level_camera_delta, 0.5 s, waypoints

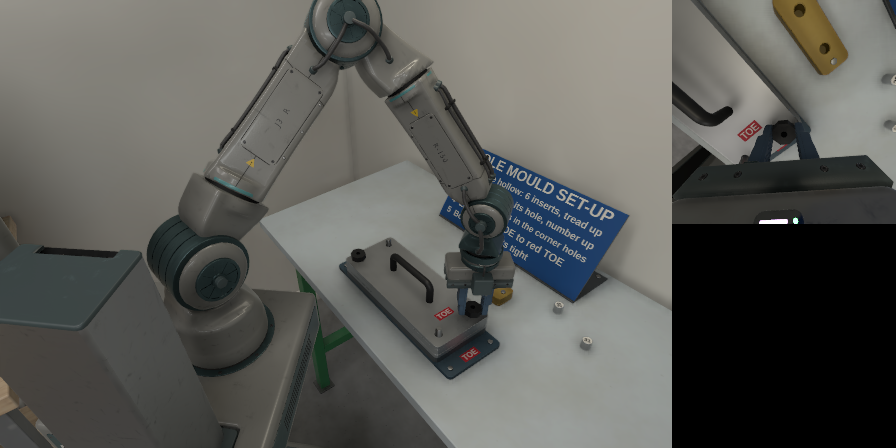R 204 639 573, 0 100 1, 100 0 -7, 30. Base. Camera 711, -5 59 80, 100 9 0

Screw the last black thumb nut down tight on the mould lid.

R500500500500498500515 B500500500
